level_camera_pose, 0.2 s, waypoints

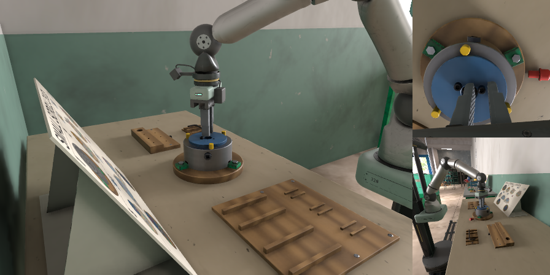R -1 246 727, 0 100 0, 33 0 94, 16. Camera 348, -1 35 94, 100 2 0
R500562432500600500533500594016

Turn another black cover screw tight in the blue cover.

R500561432500600500484500599016
